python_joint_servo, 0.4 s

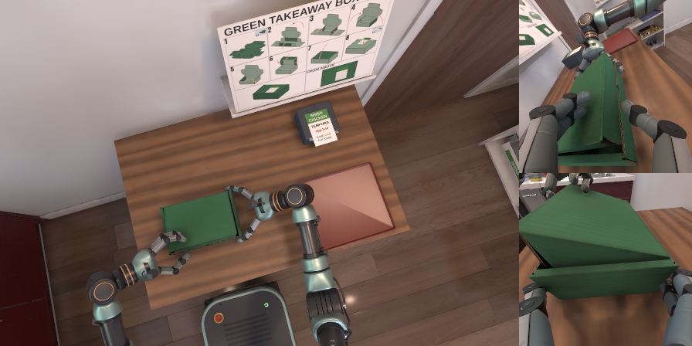R joints 22 9 74 68 -93 4, 541 -106 40, 3 86 -51, 100 -4 0, 126, tips 0 -83 140, 12 85 139, -12 82 142. L joints 3 7 107 69 -84 -7, 476 63 108, 22 -88 -41, -88 1 -48, 45, tips 0 31 145, 12 -28 146, -12 -34 147. Torso joints 753. Base. Camera 423 -159 1147, 20 -5 -98, -25 -97 0
right.servo_j([0.380, 0.157, 1.286, 1.179, -1.627, 0.078])
right.gripper.move(0.126)
right.move_thumb(0.000, -0.083, 0.140)
right.move_index(0.012, 0.085, 0.139)
right.move_middle(-0.012, 0.082, 0.142)
left.servo_j([0.051, 0.125, 1.869, 1.206, -1.472, -0.126])
left.gripper.move(0.045)
left.move_thumb(0.000, 0.031, 0.145)
left.move_index(0.012, -0.028, 0.146)
left.move_middle(-0.012, -0.034, 0.147)
torso.move(0.753)
base.move(0.000, 0.000, 0.000)

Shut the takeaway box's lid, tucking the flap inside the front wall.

right.servo_j([0.380, 0.157, 1.286, 1.179, -1.625, 0.080])
right.move_thumb(0.000, -0.069, 0.146)
right.move_index(0.012, 0.081, 0.140)
right.move_middle(-0.012, 0.061, 0.149)
left.servo_j([0.091, 0.103, 1.842, 1.170, -1.609, 0.118])
left.gripper.move(0.061)
left.move_thumb(0.000, 0.040, 0.145)
left.move_index(0.012, -0.040, 0.146)
left.move_middle(-0.012, -0.041, 0.146)
